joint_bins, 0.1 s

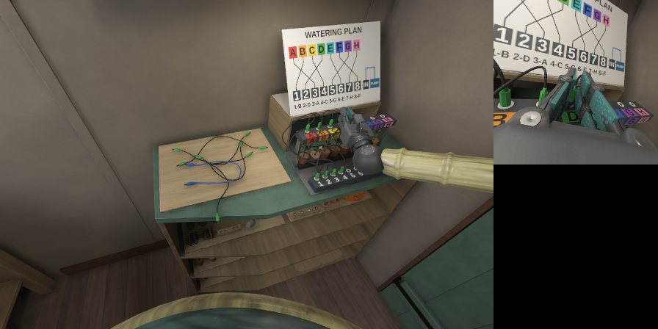R joints 101 52 61 115 -20 54 117, 884 -199 1084, 98 18 1, 18 -98 0, 10. Torso joints 667. Base. Camera 131 15 1519, 70 14 -70, 20 -98 0

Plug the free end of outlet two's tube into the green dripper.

128 128 128 128 127 128 128 0 128 128 128 128
